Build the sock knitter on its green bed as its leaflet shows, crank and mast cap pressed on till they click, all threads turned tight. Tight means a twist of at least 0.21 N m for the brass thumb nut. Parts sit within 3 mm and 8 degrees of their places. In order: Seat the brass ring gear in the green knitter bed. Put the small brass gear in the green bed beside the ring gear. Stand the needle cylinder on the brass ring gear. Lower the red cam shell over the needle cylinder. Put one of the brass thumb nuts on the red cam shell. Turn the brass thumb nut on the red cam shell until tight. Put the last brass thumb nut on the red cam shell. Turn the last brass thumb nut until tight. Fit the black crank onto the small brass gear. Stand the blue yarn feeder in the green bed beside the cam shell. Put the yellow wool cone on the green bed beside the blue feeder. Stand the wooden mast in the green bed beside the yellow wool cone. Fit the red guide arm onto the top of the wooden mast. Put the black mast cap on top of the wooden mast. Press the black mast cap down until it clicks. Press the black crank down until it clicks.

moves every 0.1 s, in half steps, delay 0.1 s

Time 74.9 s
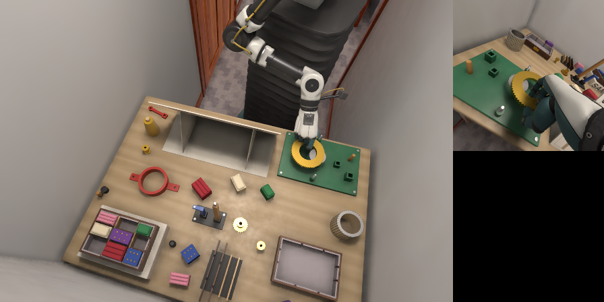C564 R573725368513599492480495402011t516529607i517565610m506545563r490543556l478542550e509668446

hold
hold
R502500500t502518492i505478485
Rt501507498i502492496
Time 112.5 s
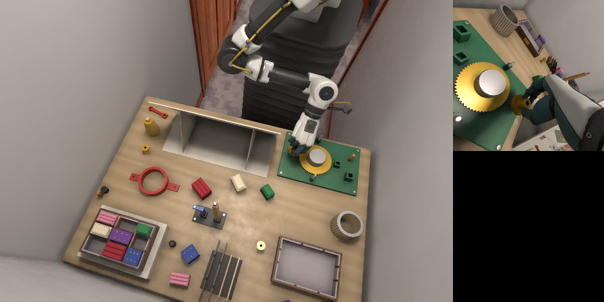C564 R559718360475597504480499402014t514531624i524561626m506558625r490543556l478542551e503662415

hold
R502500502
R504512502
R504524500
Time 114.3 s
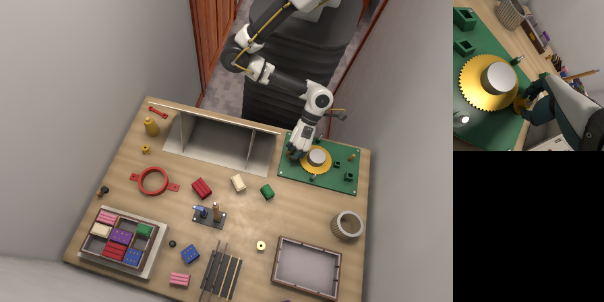C564 R559728360476597504480499402020t514527624i525564626m506562625r490543556l478542551e506664419

Rr500498507l501498506
Rt500500501l501499504
Rt500501500r500500504l500500503
Rt500501500r500500502l500500502
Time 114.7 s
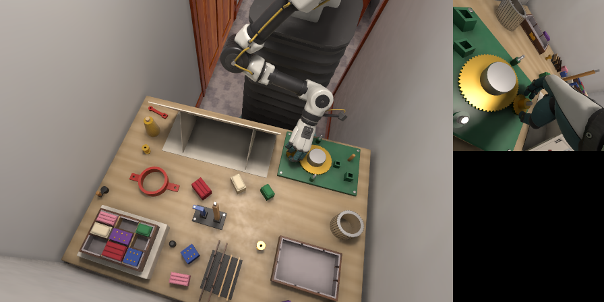C564 R559728360476597504480499402037t515521625i524573626m506572625r490540563l479539557e506664419

Rr500500502
hold
Rl501500501
Rr500500501
R502494502
R502482502
R502464500t500494500i500506500m500506500
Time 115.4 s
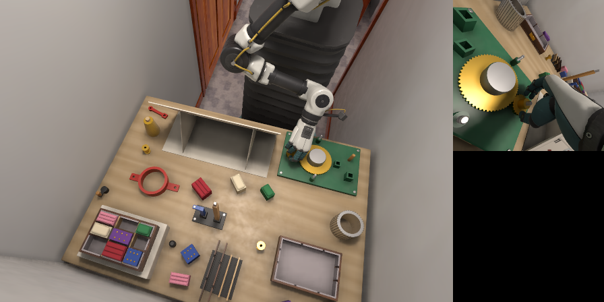C564 R559727360476597504480499402036t515522624i524573626m506573625r490540566l479539559e506664419

R506438492498500502500t500492500i500507500m500508500
R511420483496498502500t500494500i500505500m500505500
R528418466492494498500t500487500i500512500m500512500
R545428449488490495500t500495500i500504500m500504500
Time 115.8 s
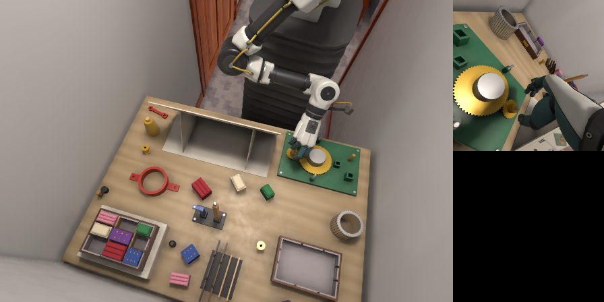C564 R560715358475597501481496402050t515515624i524579626m506579625r490540566l479539559e503662414

R562448435486486491500t500485500i500514500m500514500
R574464428487484489500t500495500i500504500m500504500
R576482426489482487500t500485500i500515500m500515500
R577494424491480487500t500494500i500506499m500506500
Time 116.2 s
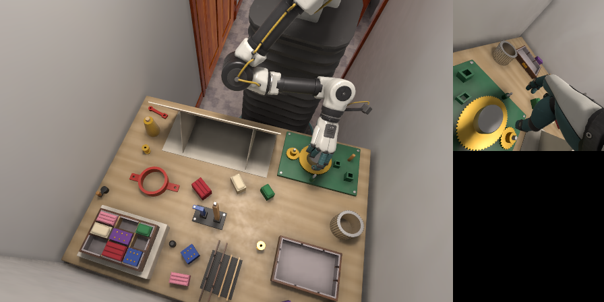C564 R573706343482598490490489401074t515502625i524591626m507591625r490540566l479539559e506660397

R571504422495480490500t500488498i500512498m500514500
R567510416495482490500
R559516411496484492500
R551520407496486492500
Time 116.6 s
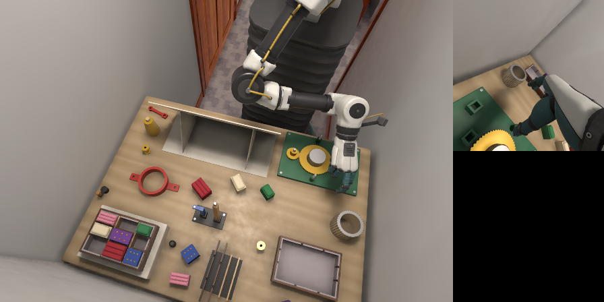C564 R587707326491598485502485401096t515490623i524605624m507606626r490540566l479539559e513659383

R542520402496488492500
R530522402498490492500
R518522403498492492500
R509520408498494492500
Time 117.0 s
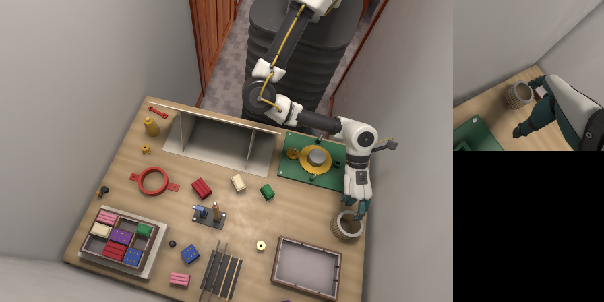C564 R595712306498599484510484402096t515488623i524606624m507606625r490540566l479539559e520657373

R500516428498498494500
R497510454
R497504480500500498500
hold
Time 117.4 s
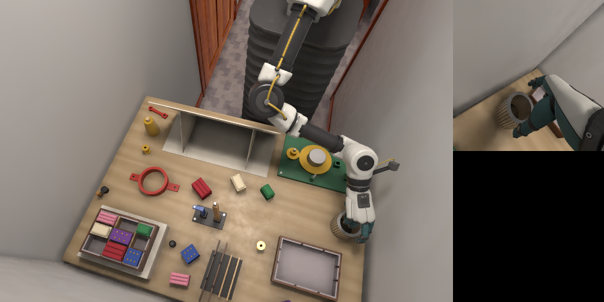C564 R596715292501599483511483402096t515488623i524606624m507606625r490540566l479539559e525656368

R500498502
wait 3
R500498502
hold
R500498502
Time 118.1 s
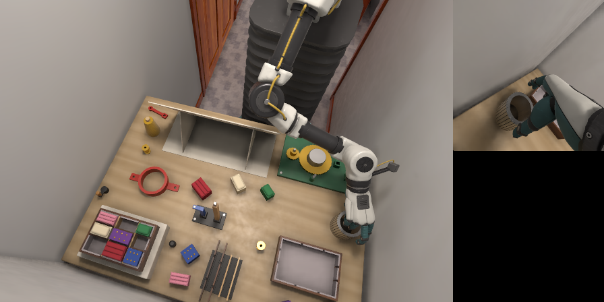C564 R595715292502599483511483402096t515488623i524606624m507606625r490540566l479539559e525656368

hold
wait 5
R500512502
R500526504t500501501i499499501m500498500
R502534504
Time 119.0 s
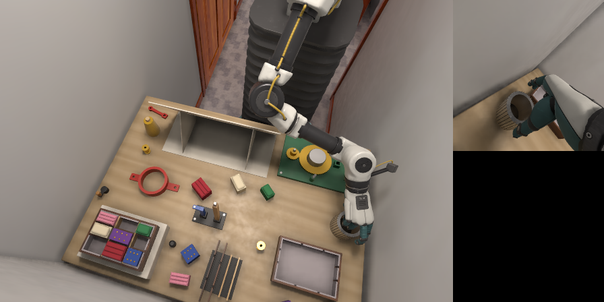C564 R595717292502599484511483402096t515488623i524606624m507606625r490540566l479539559e525656369

R502530502
R502524500
R502516500
R502508502
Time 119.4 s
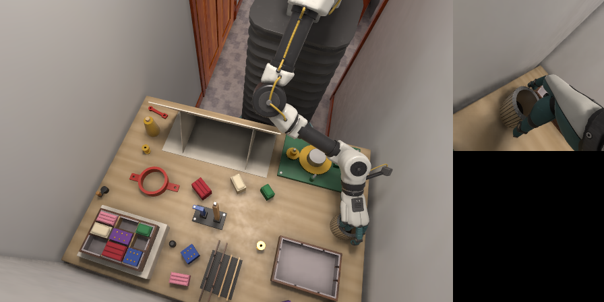C564 R595724292502599484511483402096t515489623i523603625m507605625r490540566l479539559e528661372

hold
hold
Rt500506501i501497500m500495500
hold
Rt500506501i500501500m500495500
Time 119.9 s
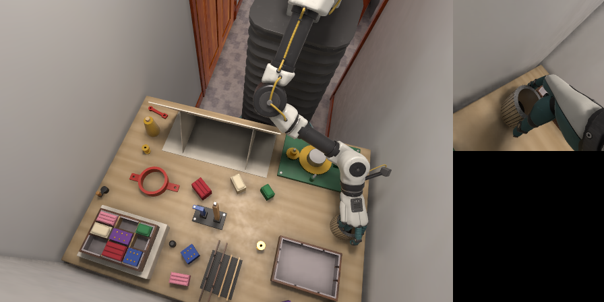C564 R595725292502599483511483402095t515491624i524600626m507602625r490540566l479539559e529662373

Rt501500501i500504499m500495500
Rm500495500
Rm500495500
Rm500495500
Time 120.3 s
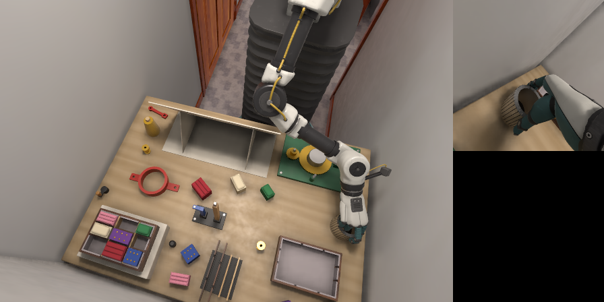C564 R595725292502599483511483402092t515492624i524603625m506597625r490540566l479539559e529662373

Rt499501500m500499500
Rt500511502i500495501m500496500r500500499l500500499
Rt500521504i499490503m500491500r500500497l500500497
Rt501527503i499487503m500487499l501500497
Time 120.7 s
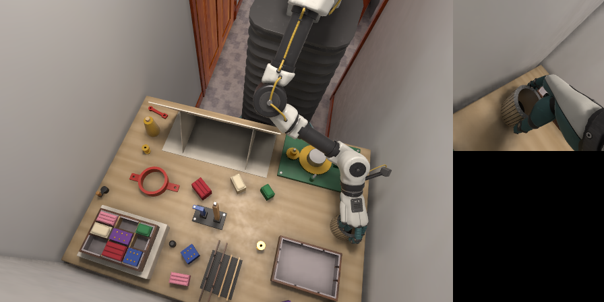C564 R595725292502599483511483402085t515498625i524600626m506594625r490540566l479539559e529662373

Rt500522502r500500497
Rt500522501i499489502m500485499r500500497l501501498
Rl500500498
Rr500500497l500500498
Rl500500498
Ri500492502r500501497l500501498
R502494502
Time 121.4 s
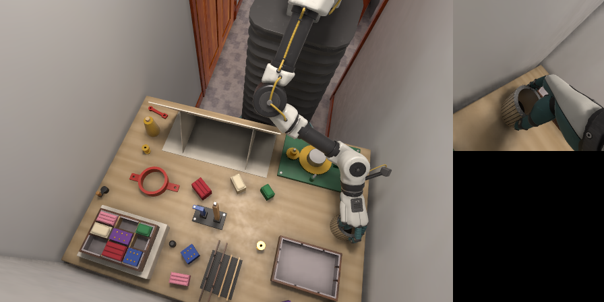C564 R595725292502599483511483402080t515500626i523597627m506593626r490540560l479540554e529662373

R502482502r500501498l500501498
R502464500
R502436500i499491502m500487499r500501498
R502414504
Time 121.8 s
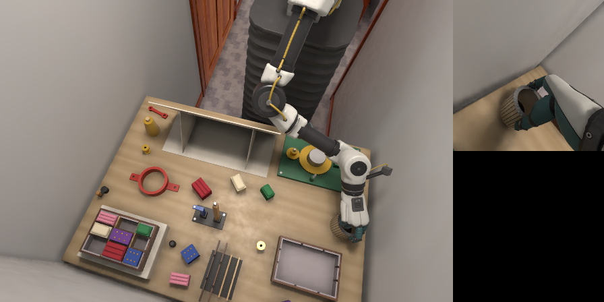C564 R595722292502599483511483402080t515500626i524598627m506593626r490541557l478541552e527660372

R505408522498496506500
R505416544495492512500
R502442576493490516500
R496468600493490516500
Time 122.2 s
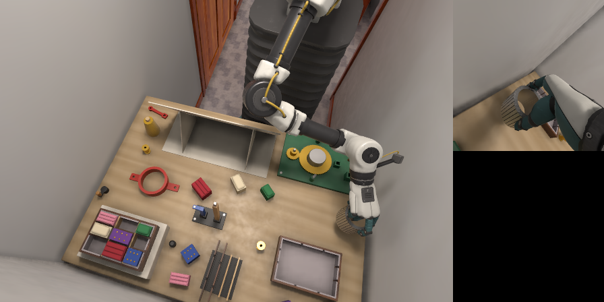C564 R595706296499598482514482403080t515500626i524598627m506593626r490542556l478541551e520647363

R490490612493494512500
R483496613
R476498611500502502500
R472498611502506498500
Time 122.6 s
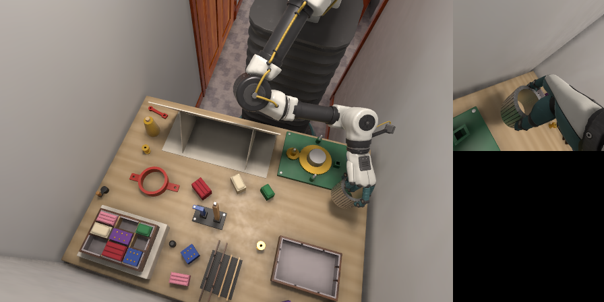C564 R593702317492597477520479404080t515500626i524598627m506593626r490542556l478541551e514652372

R470496606504508494500
R468494606507510490500
R464494604507512488500
R464498596507512488500
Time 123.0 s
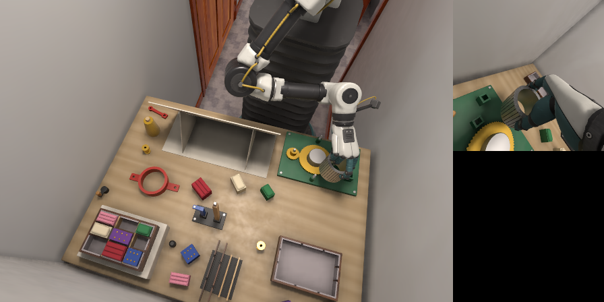C564 R586702339495598480514480403080t515500626i524598627m506593626r490542556l478541551e507659393

R474512573505508490500
R485526545504506494500
R495534520502502496500
R502530504
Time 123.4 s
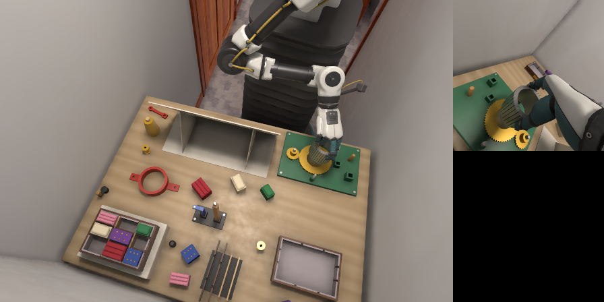C564 R580705354500599483506483402080t515500626i524598627m506593626r490542556l478541551e503662416

R502518500
hold
hold
Rt502523501i498491501r499501499l500501499
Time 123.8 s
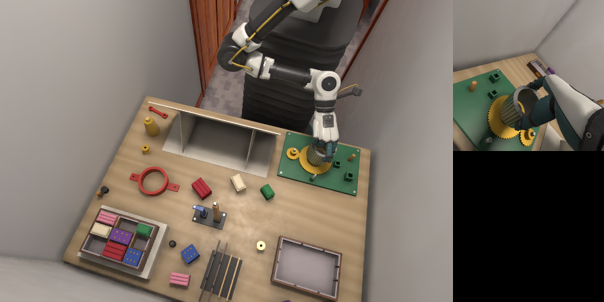C564 R580710355501599483506483402080t515500626i524598627m506593626r490542556l478541551e504662419

hold
hold
R504496500
R506494500
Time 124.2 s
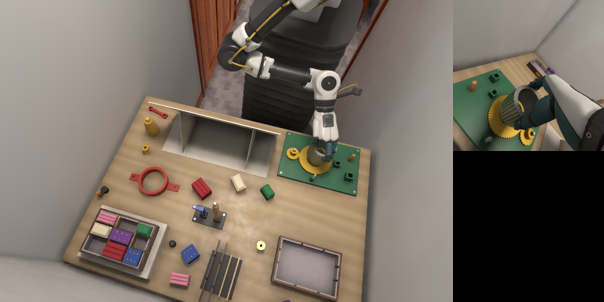C564 R580709355501599483506483402079t517500626i523596627m506593626r489543555l478542550e503662419

Rt499522501i500493502
R504494502
hold
hold
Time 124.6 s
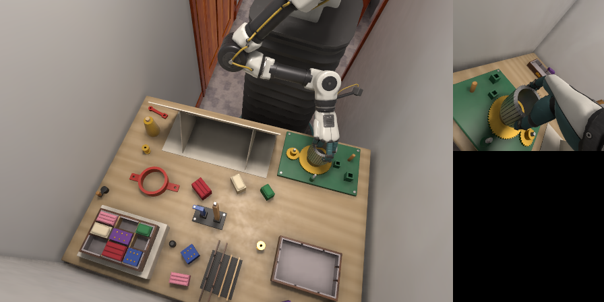C564 R580709355501599483506483402080t516500626i523598627m506593626r489543555l478542550e504662419

R502500502
R500506500498500500500
R500508500
R502508502
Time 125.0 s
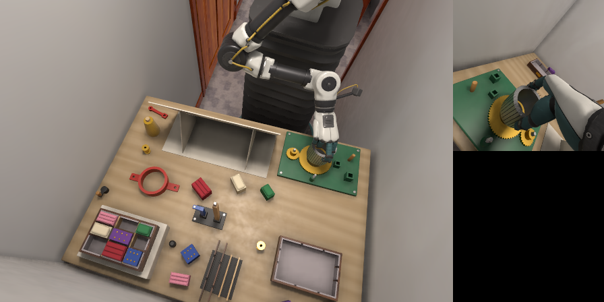C564 R580710355502599483506483402080t516500626i524598627m506593626r489543555l478542550e504662419

R504506502
R504504502
R502502502t499522501
hold
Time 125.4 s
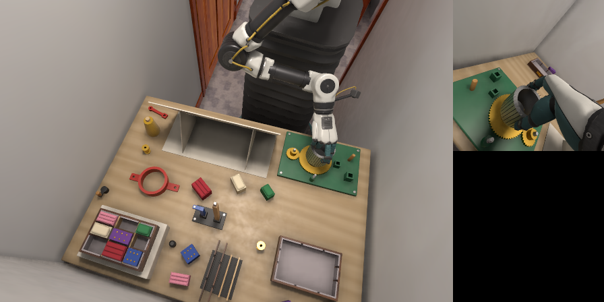C564 R580712355502598483506482402080t516500626i524598627m506593626r489543555l478542550e504662420

hold
hold
R502508502
R502522502
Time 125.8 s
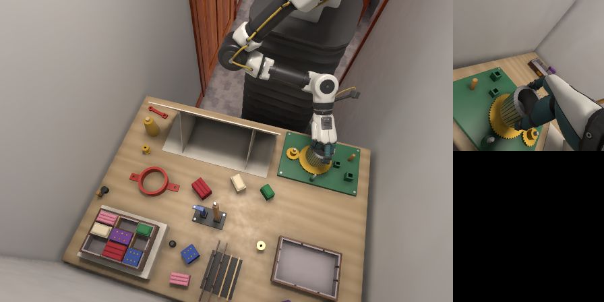C564 R580714355502598482506482402080t515500626i524598627m506593626r489543555l478542550e504662420

R504524502
R504516500
R502506500
R502500502
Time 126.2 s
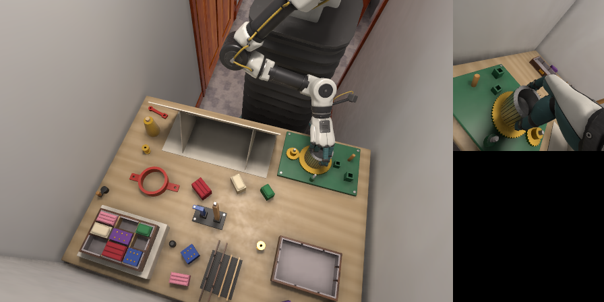C564 R580718355502598483506482402080t515500626i524598627m506593626r489543555l478542550e505663421

R502496502500500500500
hold
R502498502t500517501i499494501m500490499
Rt500506501i500498501m500497500
Rt500499500i500501500m500501500
Rt500497500i500501500m500504500
Rt500497500m500505500
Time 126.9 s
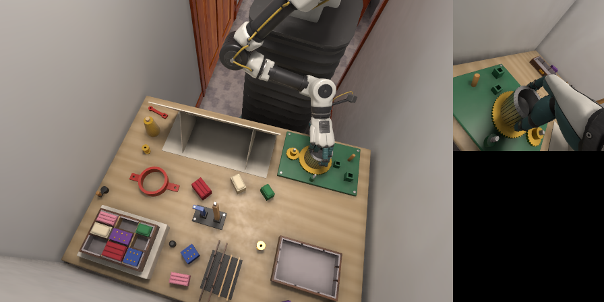C564 R580718355502598482506482402084t515497626i524599627m506594626r489543555l478542550e505663421

Rt500494499i500504499m500512500r500499504l501498504
Rt501493498i500506498m500509499l501497504
Ri500506498m500506499r500498507l500499504
Rt500497499i500504499r500499503l500500502
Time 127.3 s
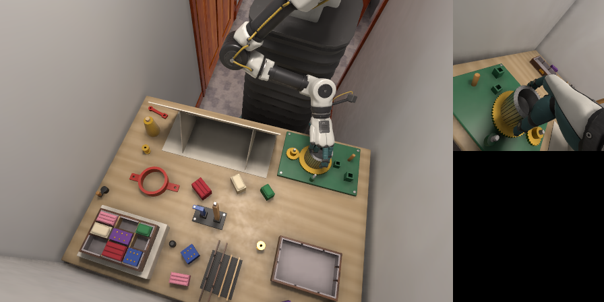C564 R580718355502598483506482402096t515490624i524603625m506605626r490541559l478540554e505663421

Ri500501500l500500502
Rr500500502
Rl501500502
Ri500501500
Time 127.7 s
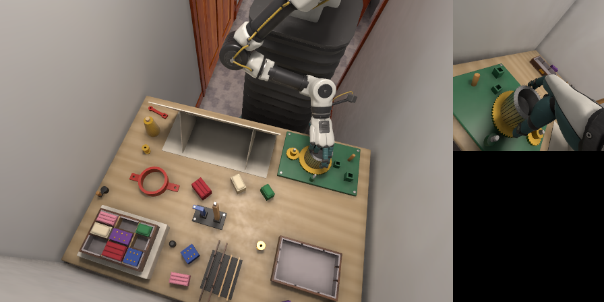C564 R580718355502598483506482402096t515489623i524604625m506606625r490540563l478540557e505663421

Rr500500502l501500502
Rr500500502
hold
Rr500500501l500500501
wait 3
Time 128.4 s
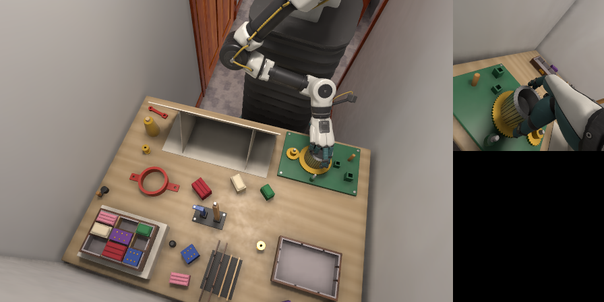C564 R580718355502598483506483402096t515489623i524605624m506606625r490541566l478540559e505663421

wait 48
R502482500
R502468500
R504460500
R504464502
R504476502
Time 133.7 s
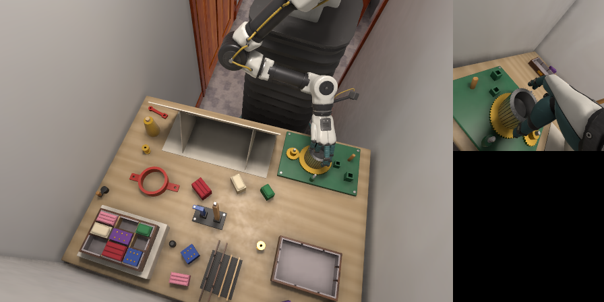C564 R580714355502598483506483402096t515489623i524605624m506606625r490541566l478540559e504662420

R502488502
hold
hold
hold
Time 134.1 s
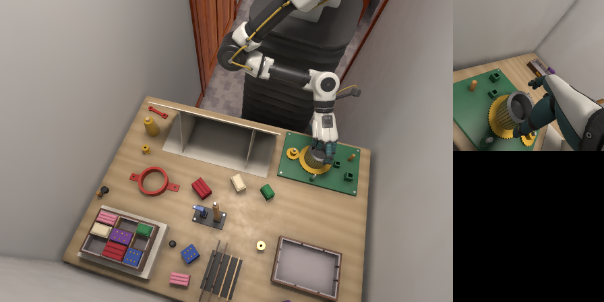C564 R580711355502598483506482402096t515489623i524606624m506606625r490541566l478540559e504662419

Ri500501500
Rt500495499i500506498m500503499r500500503l501499501
Rt498487494i499514492m499510495r499504521l501498509
Rt500480488i498520487m498513492r496533545l498510534
Rt502481486i498519485m498520485r497573541l493549544
Rt503487489i498512488r499582516l489583516
Rt501494494m499510492r501557494l493571493
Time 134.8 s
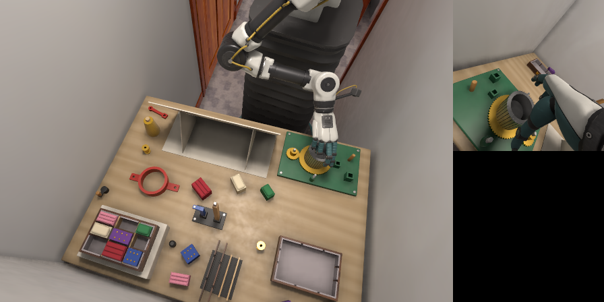C564 R580711355502598483506482402096t515469613i522624614m505620617r487571612l477550595e504662419

Rt498498498m500504497r501520493l497536482
Rt498500499r500509495l501510490
R502494498500502500500t499501500m500499500r500502499l501504495
R503482488498508498500t500505503i500497502m500497501l501503497
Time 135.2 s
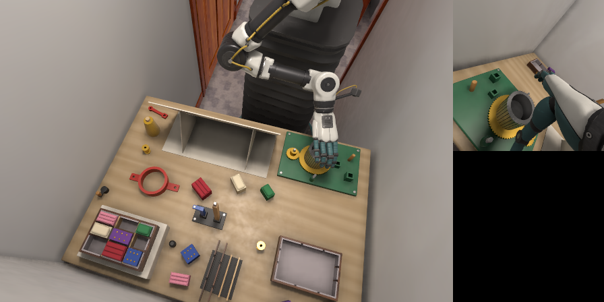C564 R580711355502598483506482402096t515464607i521630607m504630609r487627607l469620588e504662419

R502468472498516498500t501504504i500495504m500495504r500497503l501499501
R501456452500524500500t500502501i500498501m500500501l501498503
R500456434504532502500t500499499i500501500m500501500l500499502
R497470416506536506500t500502503i500497503m500496504r500496503l501498502
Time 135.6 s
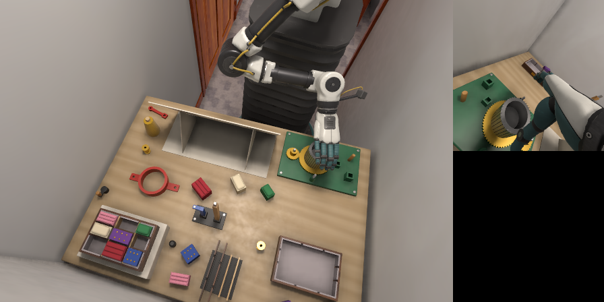C564 R579705349501598482496482402096t515468610i521626610m504627611r487627608l470622587e504661409

R491488405505536510500t500502503i500497503m500495504r500495504l501496504
R486502397503536512500t500503503i500495504m500495504
R480508395503536512500t500503502i500495504m500495504r500497503l500498502
R472510394501536512500t500503502
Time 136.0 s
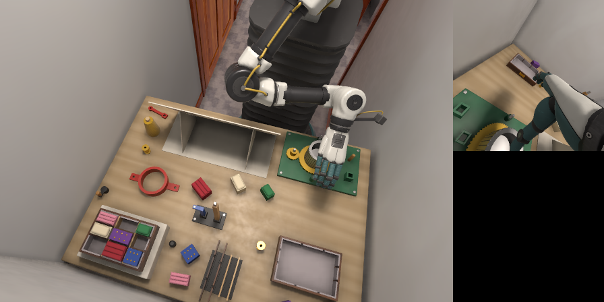C564 R577703330492599487472485405096t515469612i521624612m504623614r487622612l472616593e509653378

R466506398501534510500t500503502i500496504m500497503r500498502
R458504399502536508500t500503502i500497502m500498501r500498501
R454498399500536504500
R448496403500536502500t500506503i500495502m500497501
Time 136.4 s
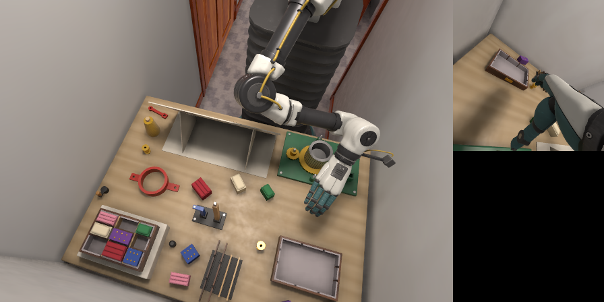C564 R569705309483598492450484415096t515474615i521619617m504619618r488620614l472615594e516643362

R443490407498536500500t500501500i501500500m499500500
R439486412498538498500m500501500
R437482418496538494500i500502499
R436478426496538492500t500499500
